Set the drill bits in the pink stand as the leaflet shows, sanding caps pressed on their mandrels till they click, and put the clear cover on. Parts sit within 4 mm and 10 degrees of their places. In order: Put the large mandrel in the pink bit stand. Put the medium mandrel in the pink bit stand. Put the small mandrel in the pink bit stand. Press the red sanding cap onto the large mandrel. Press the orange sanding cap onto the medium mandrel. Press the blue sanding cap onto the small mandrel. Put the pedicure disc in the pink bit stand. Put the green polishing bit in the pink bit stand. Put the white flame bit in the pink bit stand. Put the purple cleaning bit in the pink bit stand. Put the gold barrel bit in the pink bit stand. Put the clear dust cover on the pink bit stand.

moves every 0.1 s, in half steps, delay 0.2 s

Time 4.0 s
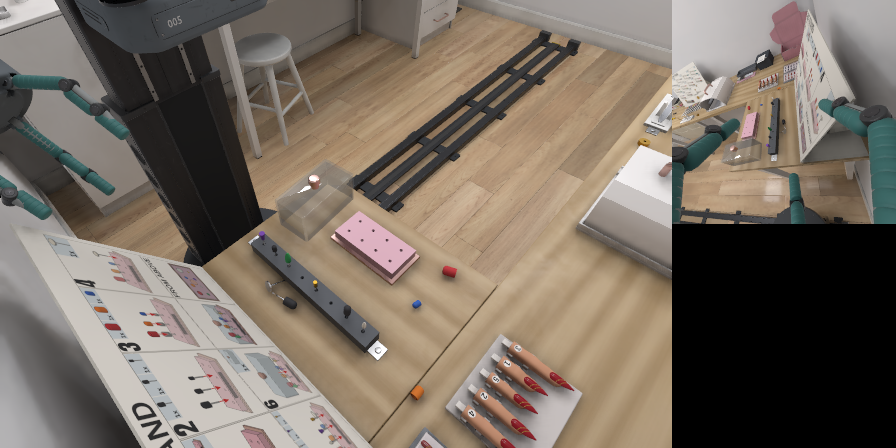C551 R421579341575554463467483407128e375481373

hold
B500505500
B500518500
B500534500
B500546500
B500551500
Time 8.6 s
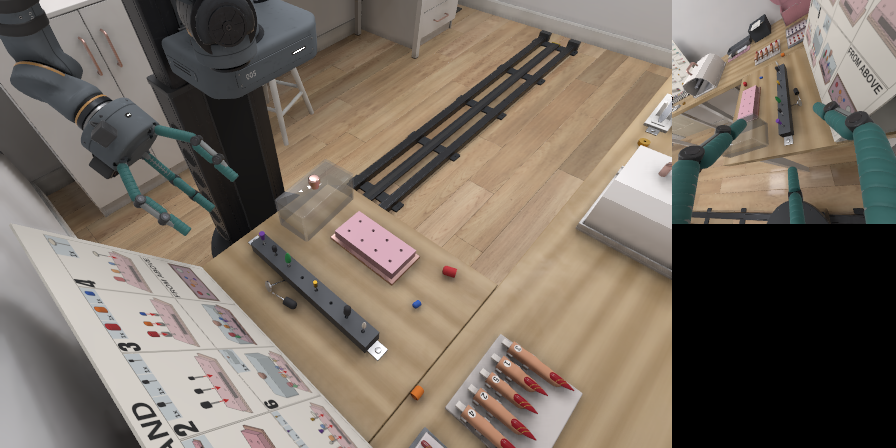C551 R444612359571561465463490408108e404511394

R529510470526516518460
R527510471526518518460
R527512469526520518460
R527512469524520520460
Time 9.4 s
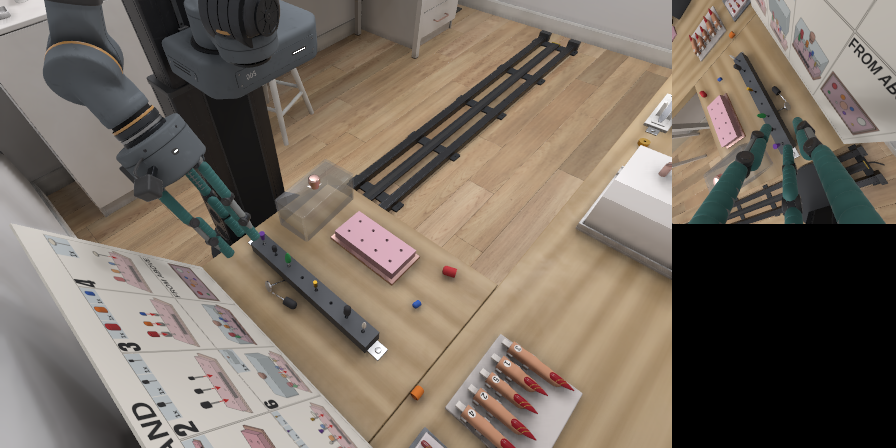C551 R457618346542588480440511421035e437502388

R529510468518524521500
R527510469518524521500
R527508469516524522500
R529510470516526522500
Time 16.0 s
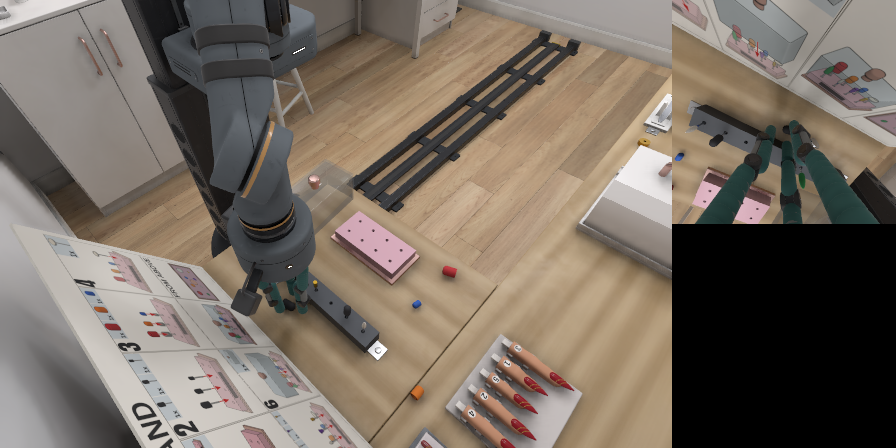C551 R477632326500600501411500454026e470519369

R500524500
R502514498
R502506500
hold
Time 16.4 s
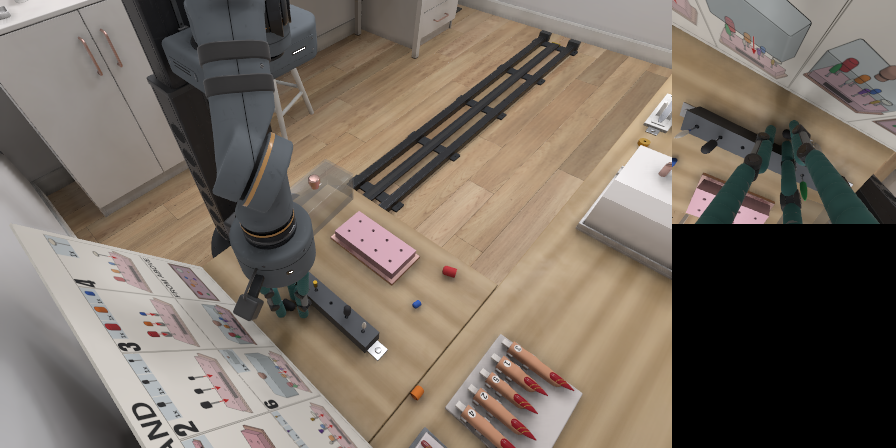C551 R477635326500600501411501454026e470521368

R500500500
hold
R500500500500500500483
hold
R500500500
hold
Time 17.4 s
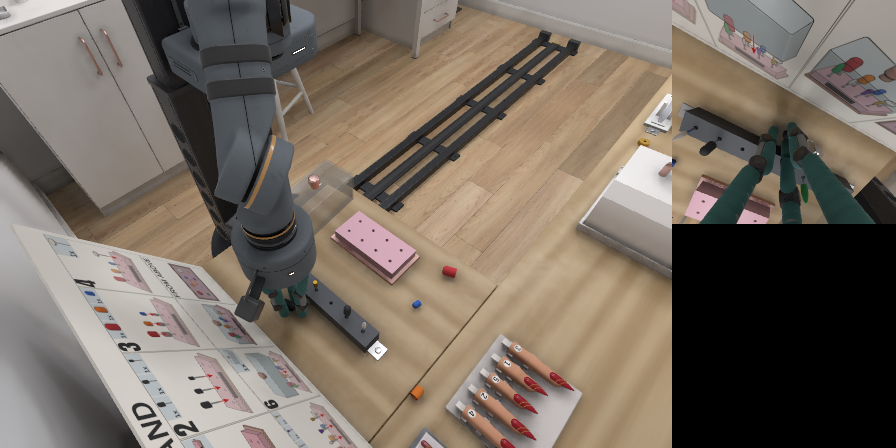C551 R477636326500600500411500454017e471521367

R500496500
R500478500
R500456502498496500500
R505434503494484503500
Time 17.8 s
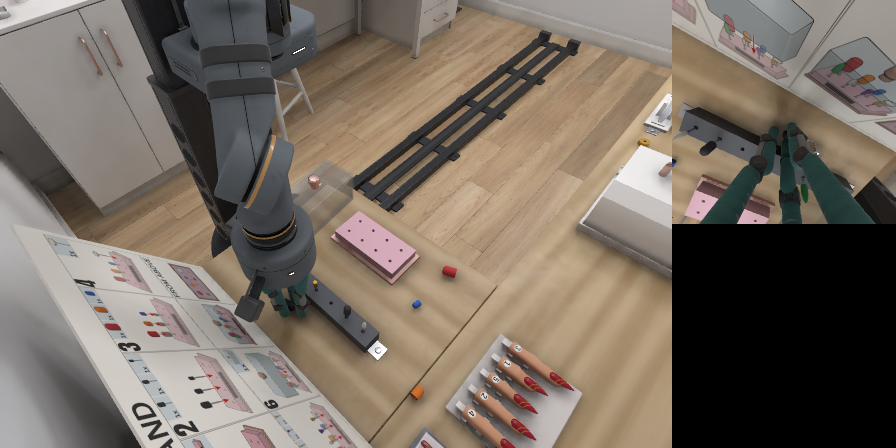C551 R477636326500600500411500454017e471521367

R509424504493468505500
R516444507490452510500
R518474509486440513500
R520490509484436515500
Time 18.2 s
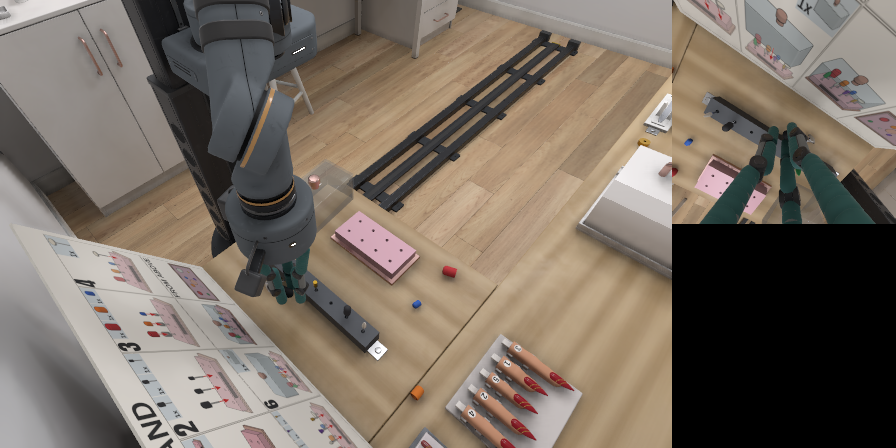C551 R478623326499600496418497443017e471512375

R518494509485436517500
R518496509485436521500
R518498509486436523500
R520498509486438525500
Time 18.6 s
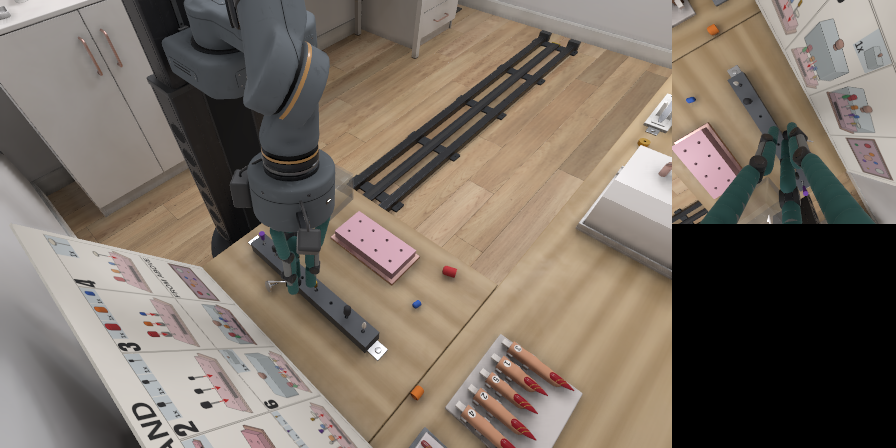C551 R482619328494598482454481413017e476507384

R520496509488440526500
R520494509489442530500
R520496509490442532500
R520496509490442534500
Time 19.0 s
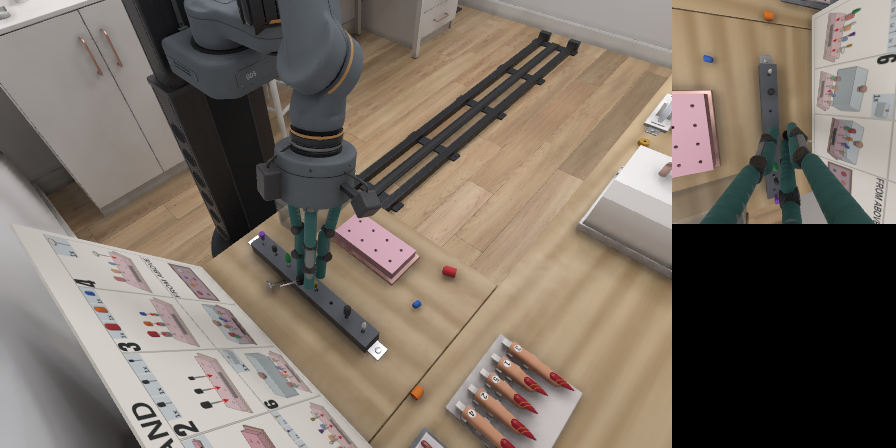C551 R486618330488594468503468405017e482505391

R518496509490442536500
R516496509491444540500e536510530
R518494509491446542500
R519494505494448544500
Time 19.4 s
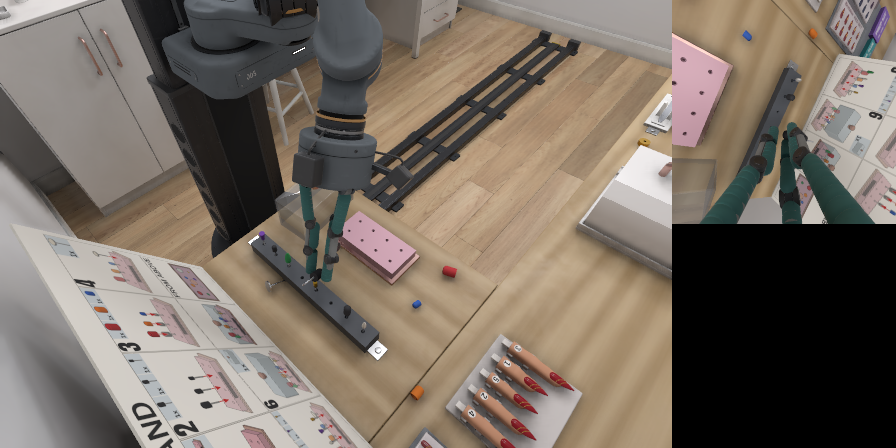C551 R490618332484587454552468421017e490506399

R518496507494450546500
R518496509494450546500
R518496509496450547500
R520494509497454549500
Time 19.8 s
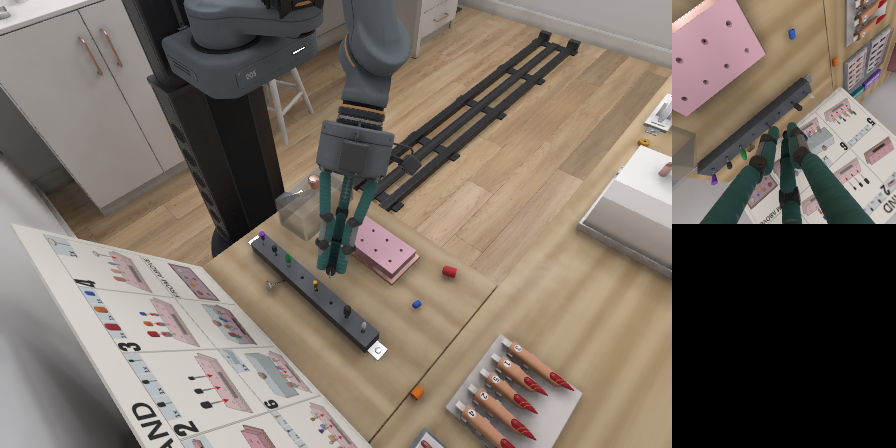C551 R494617334478578442586488451017e497508404

R520496509497456551500
R520496509497458553500
R518496511500460555500
R518496511500462555500
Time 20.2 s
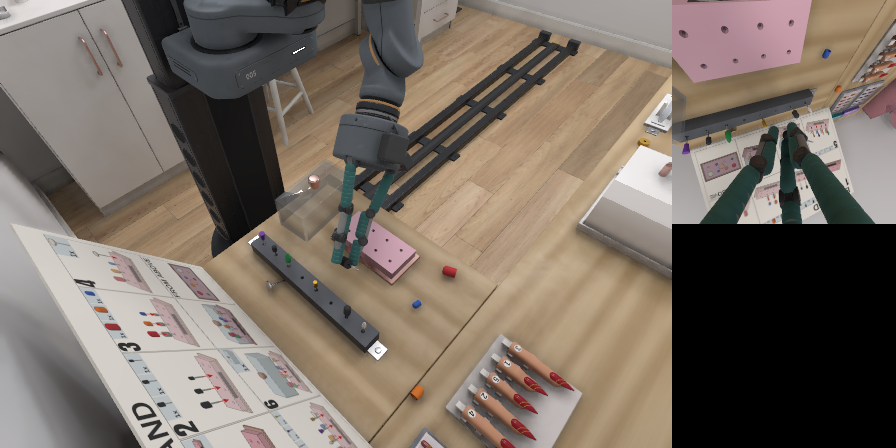C551 R498616336474567430596522485017e505512407

R520496509500462557500
R520496509500466559500
R518496511500468559500
R518494511501470561500
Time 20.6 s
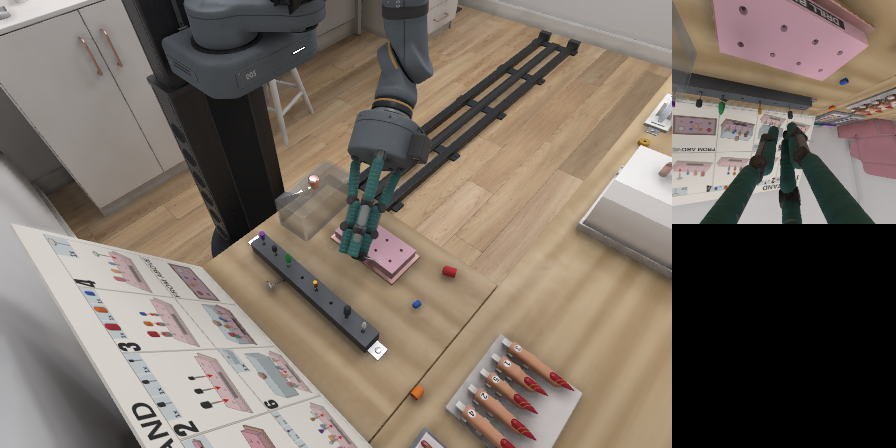C551 R503615338471554421579560512017e514518409

R520494511501472563500
R520496509501474565500
R520496509503476564500
R518494509503480564500
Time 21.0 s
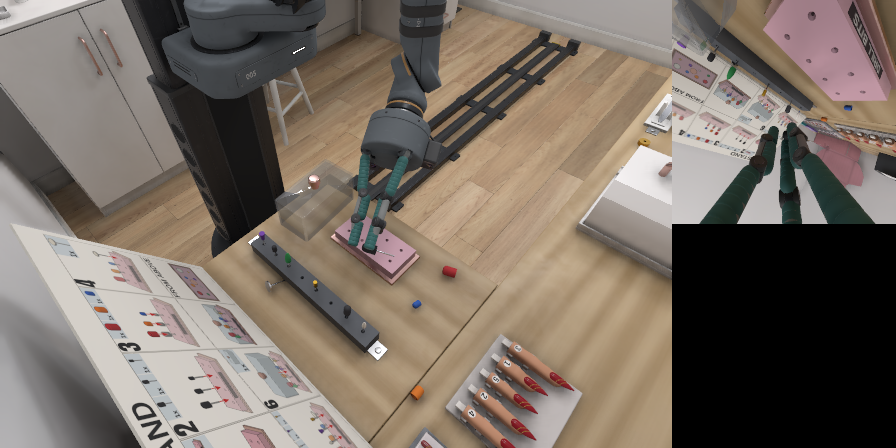C551 R507613341468540414539588527017e523526411

R518494511504482566500
R520496511504484566500
R520496511504486566500
R518496511504488566500
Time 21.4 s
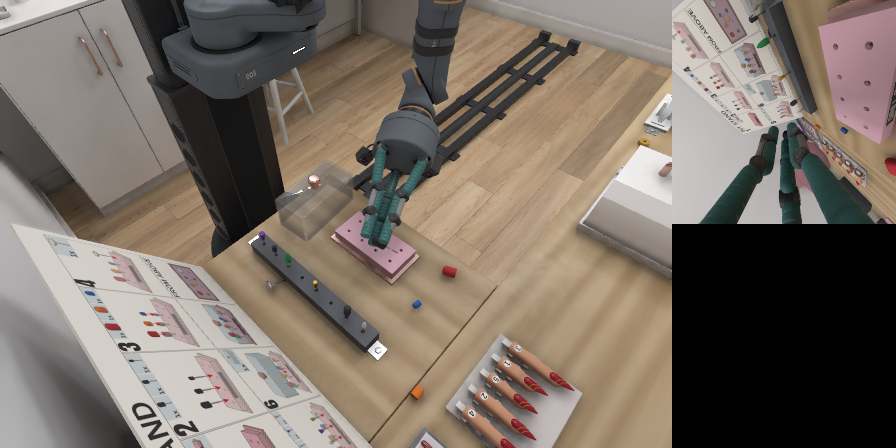C551 R511612343466525409488594531017e531535413

R518496511504490566500
R518504511504494566500
R518516509503496560500
R513534506501498542500
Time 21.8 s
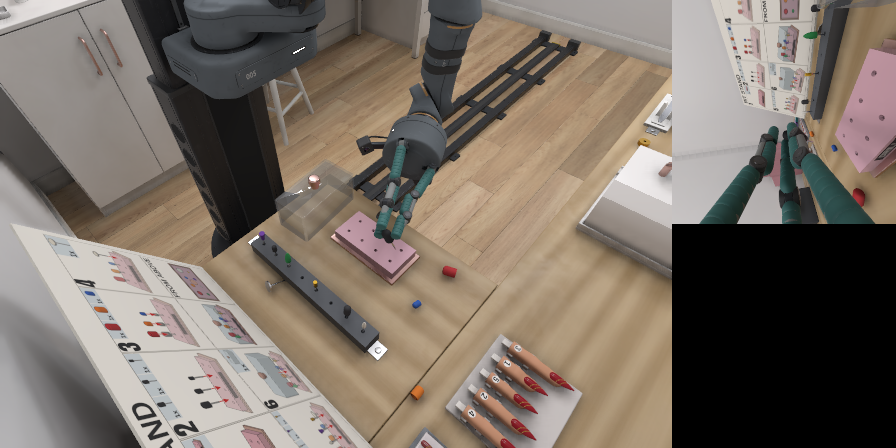C551 R515611345465510407441575530017e538545416

R505542503502500522500
R500536502502498510500
R502522500
R502510500
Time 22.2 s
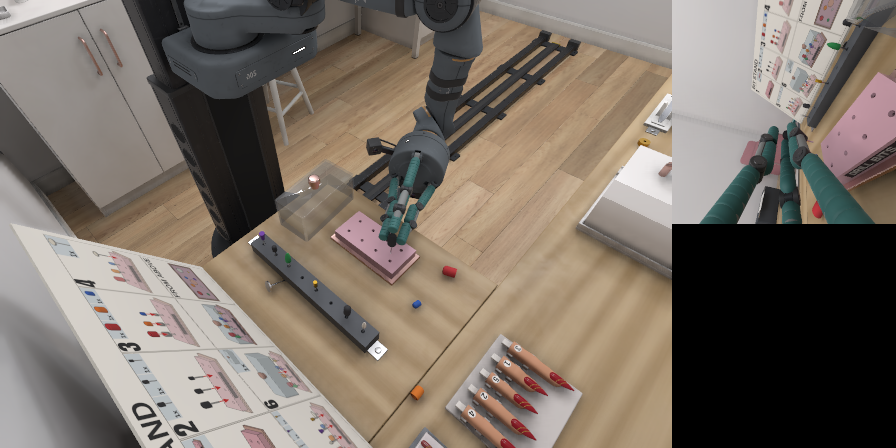C551 R518618347464499407420551530017e541559417

hold
hold
hold
R500502500
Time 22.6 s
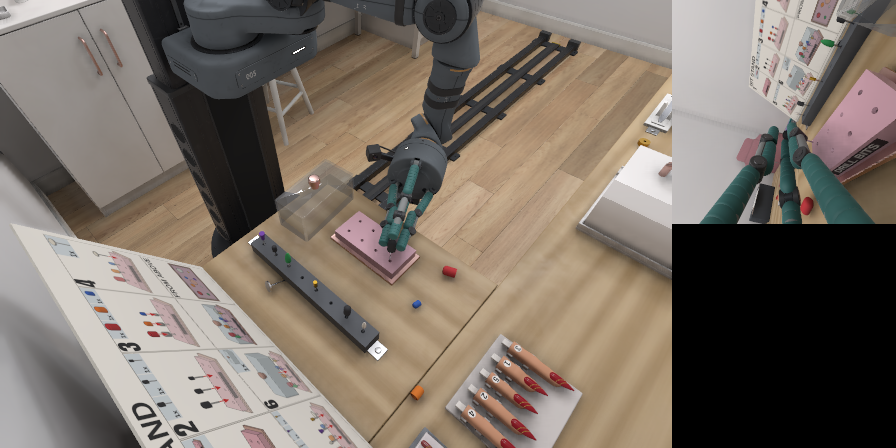C551 R518621347466499406419550529017e541562417

R500504500500500498500
R500508500
R500510500502500498500
R500510500
R500510500
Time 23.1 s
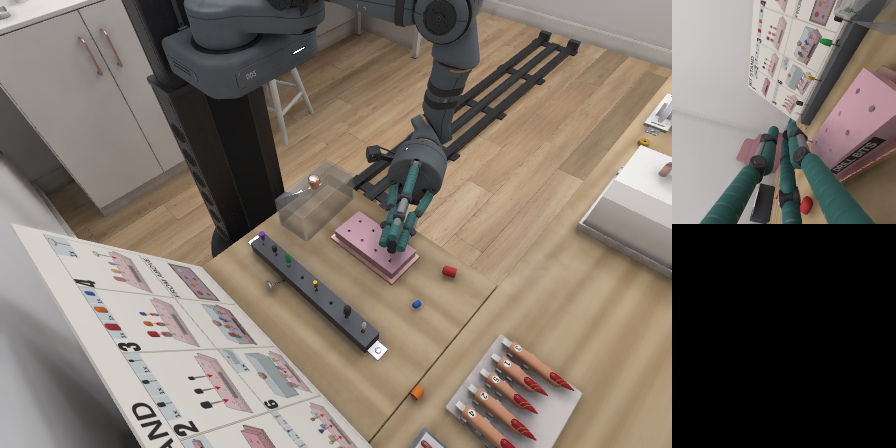C551 R518621347466499406419551529017e541563417

R500510500
R500510500
R500510500
R500508500
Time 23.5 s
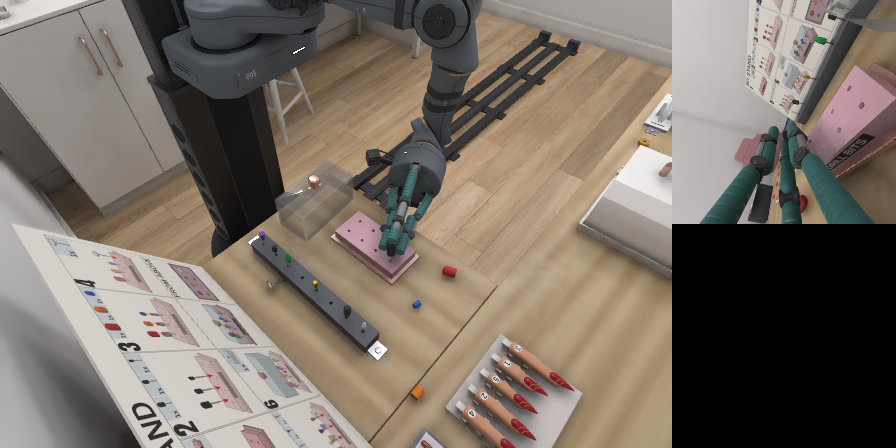C551 R518624347466500406419551530017e541565417

R500506500
hold
hold
R500500500500500500510
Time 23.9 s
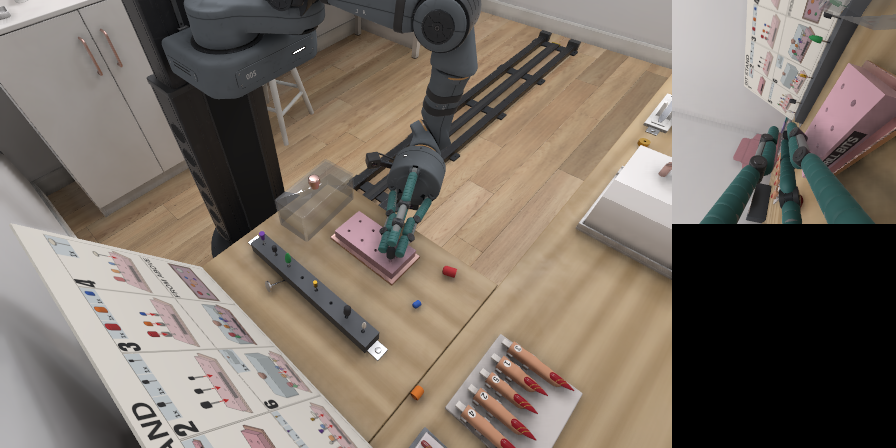C551 R518625347466500406419551530017e541566417

R500500500500500500509
hold
hold
hold
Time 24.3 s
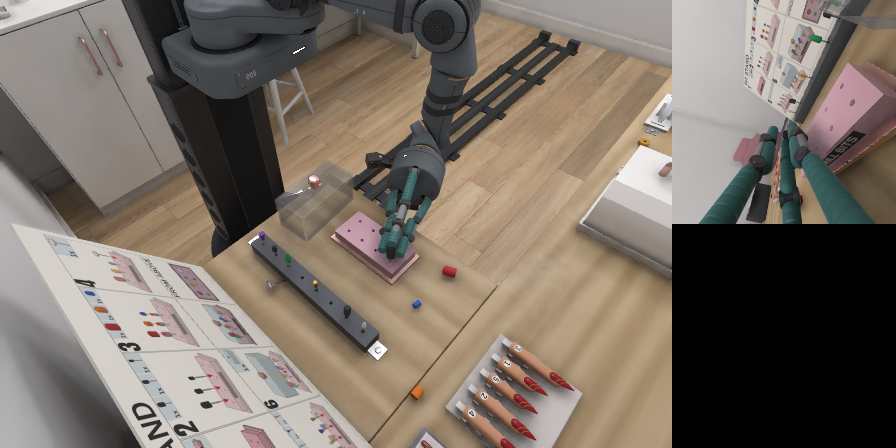C551 R518625347466500406419551530021e541566417

hold
R507488515
R509474527
R500460512508500499500
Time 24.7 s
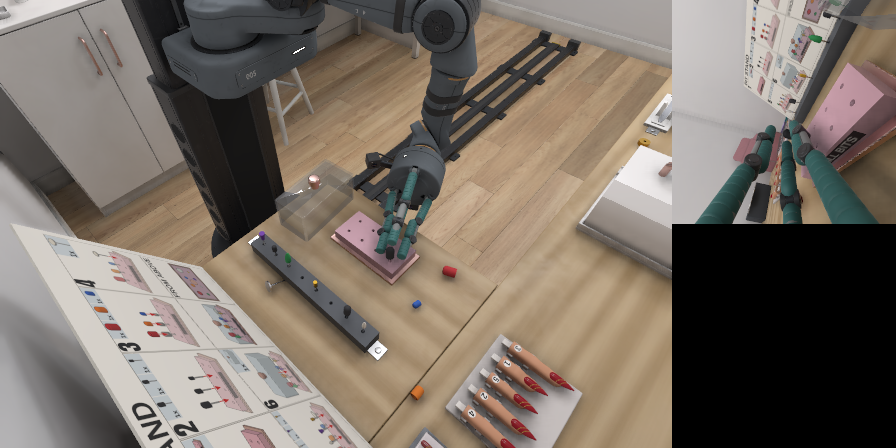C551 R518625347466500406419551530026e541566417

R485454484518500497500
R469468463527498493500
R463488454533498492500
R463500452535496492500
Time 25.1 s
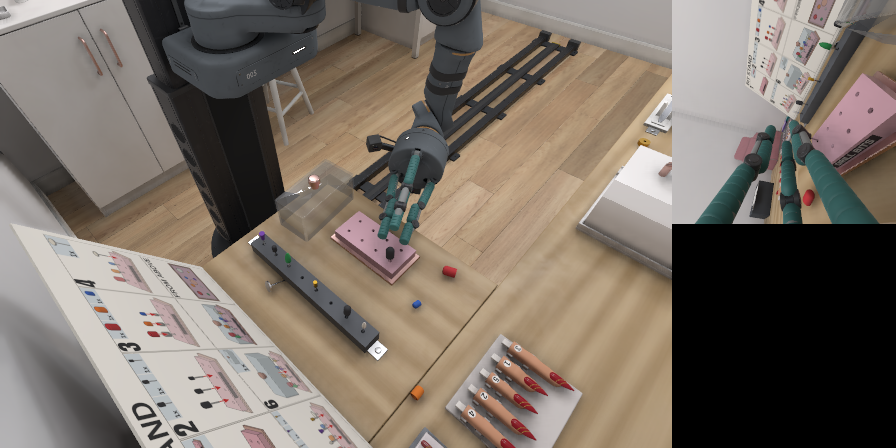C551 R518618349466507406420550533026e541554418

R463502454535496492500
R464502456535496492500
R466504455533496492500e418428464
R466506455533496492500
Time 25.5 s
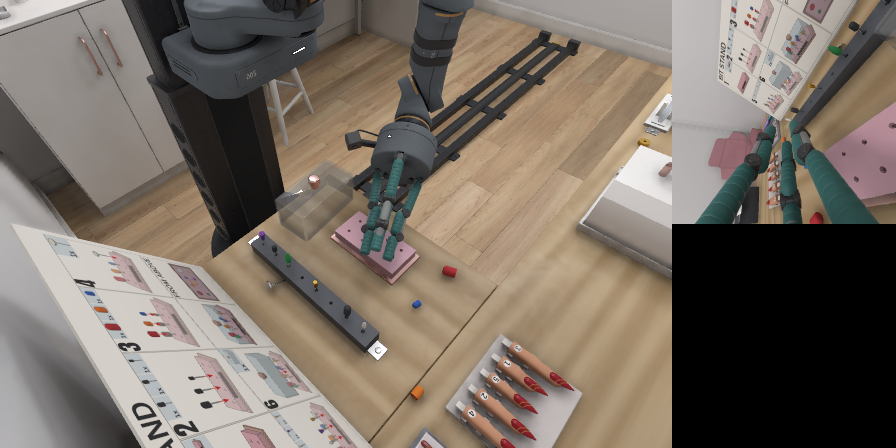C551 R510617338470533410421545543026e529533406

R469506461531494492500
R476516468521496494500
R485526474511498496500
R493524483504498499500
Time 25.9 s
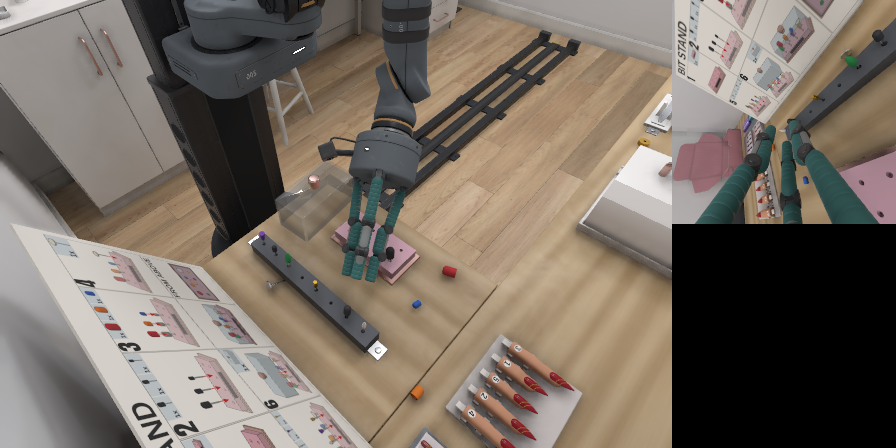C551 R503618329475556421422537550026e512519398

R496514489
R497504494
hold
hold
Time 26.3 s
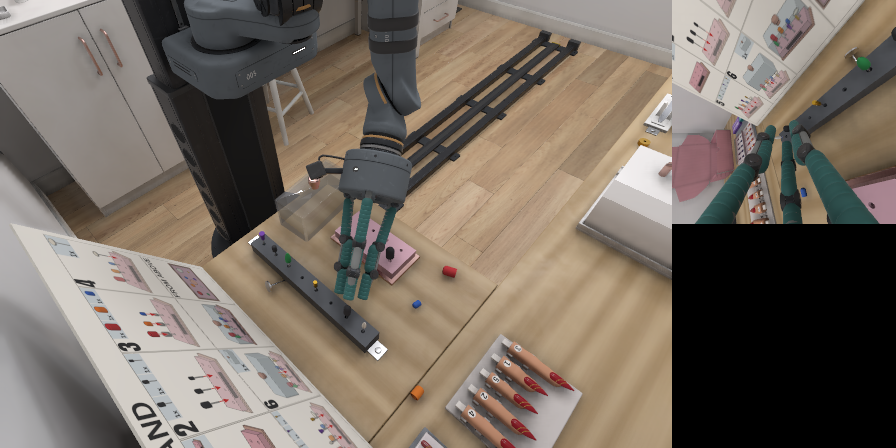C551 R500622325477560423422536551026e509521393

hold
R499508492502500500496
R497514484504500499500
R495514481
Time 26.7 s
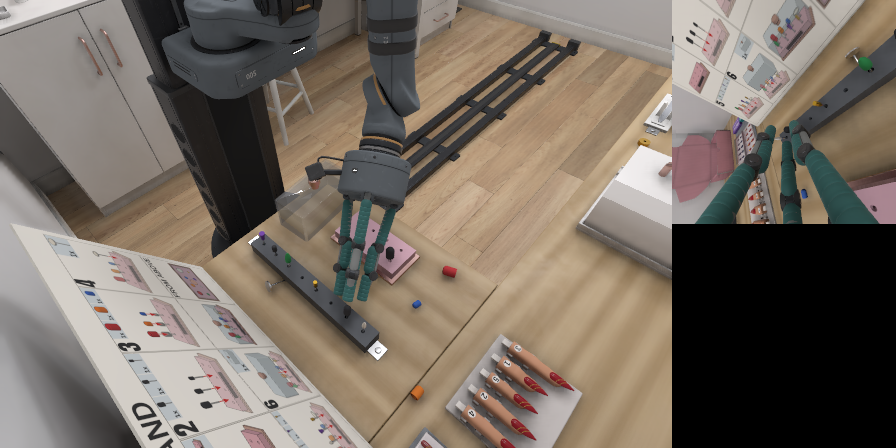C551 R500622324477560423422536551026e508521393

R495512485
R496508489
R499506492
hold
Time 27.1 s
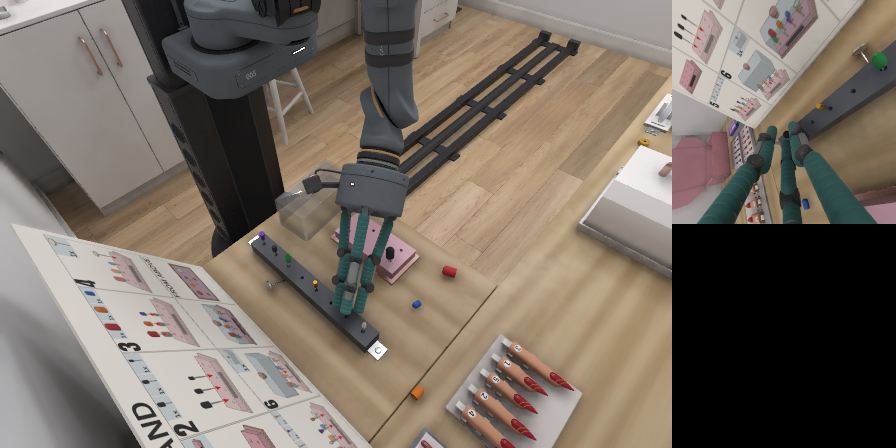C551 R499625321477561424422535552022e507523390

hold
hold
R500500500500498498485
hold
R498500500500500500500
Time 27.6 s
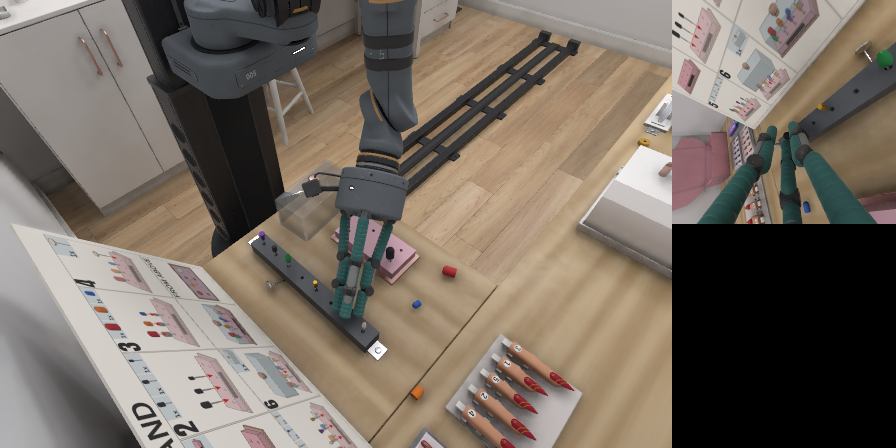C551 R499626320477561424422535552022e507524389

hold
hold
hold
hold
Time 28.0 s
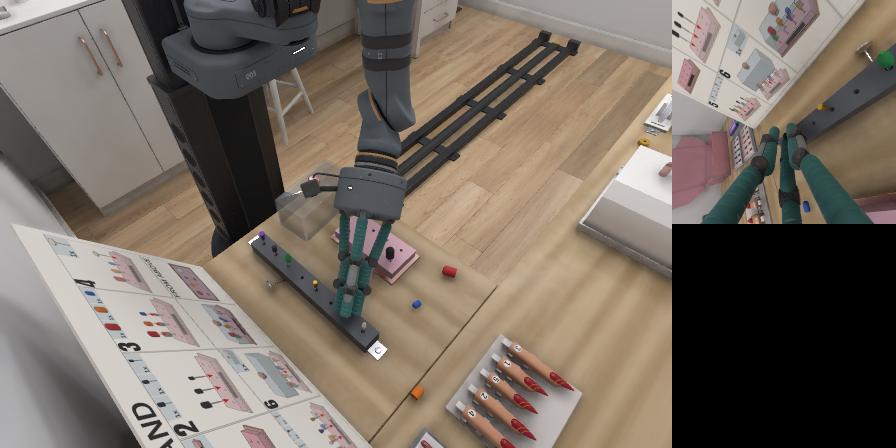C551 R499626320478561424422536551014e507524389

hold
R500496500
R500482500
R503468506
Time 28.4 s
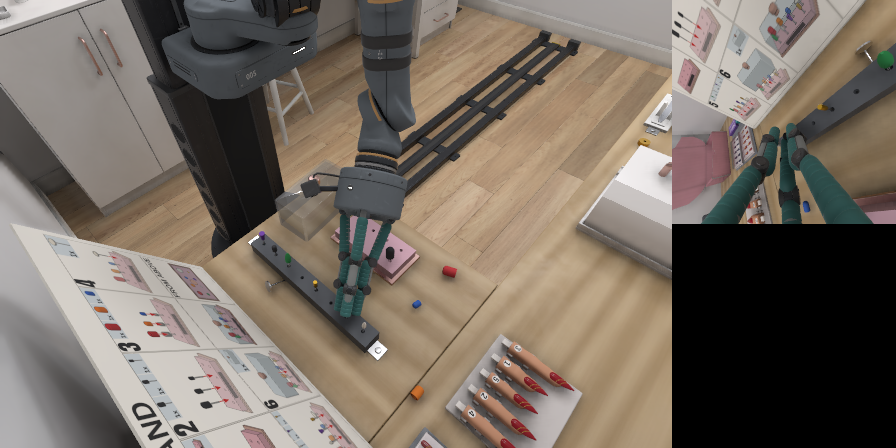C551 R499626320478561424422536551013e507524389

R514470532500504498500
R527480562500506498500
R537488581500508498500
R538492587500510498500
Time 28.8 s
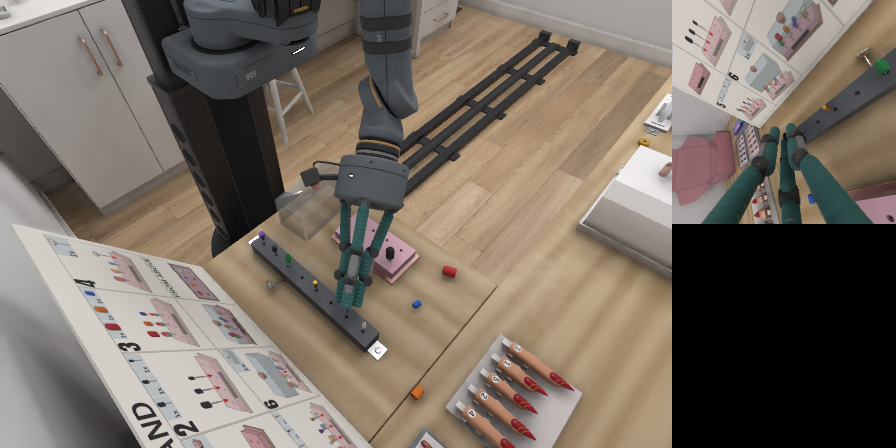C551 R500621323478562424423536552013e507519393

R533494581499510496500
R530498576499508496500
R525504561500506498500
R518508542
